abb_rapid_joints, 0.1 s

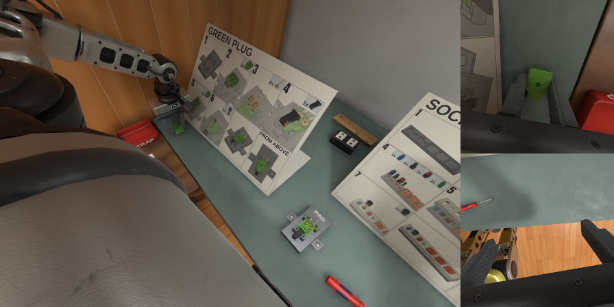R joints 27 105 -4 129 -64 99 -143, 270 -353 1140, 0 0 -100, 0 -100 0, 110. L joints 75 85 -113 86 -88 52 -100, 318 536 814, -1 0 -100, -98 18 1, 28. Torso joints 465. Base. Head 46 53. Camera 92 53 1330, 42 43 -80, 72 -70 0
T_ROB_R: MoveAbsJ [26.7,105.1,-3.8,129.2,-64.4,99.0,-142.8], vmax, fine, tool0;
T_ROB_R: g_MoveTo 110.0;
T_ROB_L: MoveAbsJ [74.9,84.9,-113.0,85.5,-88.2,52.3,-100.1], vmax, fine, tool0;
T_ROB_L: g_MoveTo 28.4;
Set_torso [464.9];
Set_base [0.0,0.0,0.0];
Set_head [45.7,52.7];

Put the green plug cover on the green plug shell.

T_ROB_L: MoveAbsJ [76.8,87.3,-111.1,88.0,-89.4,55.9,-99.7], vmax, fine, tool0;
T_ROB_L: g_MoveTo 21.2;
